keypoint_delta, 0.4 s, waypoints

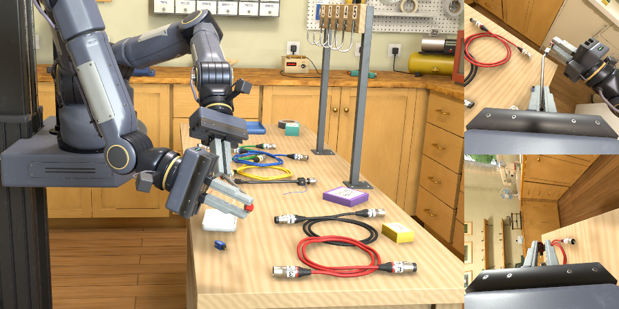R 27 316 899, 89 30 -33, -32 95 -1, 14. L -9 301 1058, 11 71 -70, -84 -31 -44, 6. Base. Camera 1245, 1 25 97, 100 -3 0

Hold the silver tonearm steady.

R500500504496513500505487501 L499500500505502502495499497
